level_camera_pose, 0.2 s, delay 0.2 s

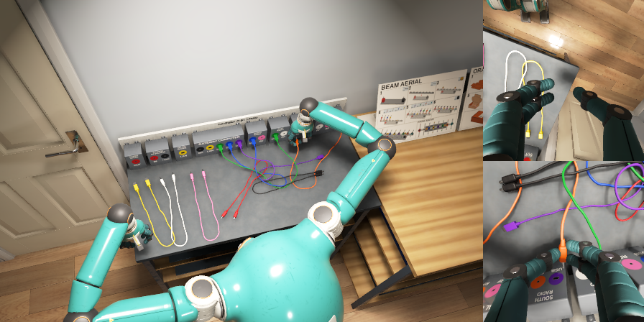R 265 1278 891, -3 100 3, -100 -3 -8, 6, tips 0 -13 145, 12 11 147, -12 10 146. L -335 1237 430, 0 100 1, -85 1 -53, 27, tips 0 23 146, 12 -21 147, -12 -21 147. Base. Camera 1384, 2 85 53, 100 -2 0
R566819473497600503400497492006t500500500i500500500m500500500 L416809358500600501415501447027t500500500i500500500m500500500 B500500500

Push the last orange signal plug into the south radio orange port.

R580821478498600505403499475000t500520490i500483492m500484493 L416809357500600501415501447027t500501500
